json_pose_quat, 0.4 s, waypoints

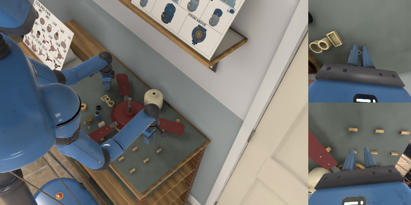R 510 -169 887, 0 0 -100, -97 -25 0, 28. L 581 278 834, 0 0 -100, 53 85 0, 15. Base. Camera -131 -797 2284, 45 44 -78, 75 -66 6
{"right": {"position": [0.510, -0.169, 0.887], "rotation": [0.003, 0.791, -0.612, 0.000], "gripper": 0.028}, "left": {"position": [0.581, 0.278, 0.834], "rotation": [0.000, 0.277, 0.961, 0.001], "gripper": 0.015}, "base": [0.000, 0.000, 0.000]}

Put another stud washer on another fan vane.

{"left": {"position": [0.584, 0.227, 0.887], "rotation": [0.001, 0.469, 0.883, -0.001], "gripper": 0.010}}
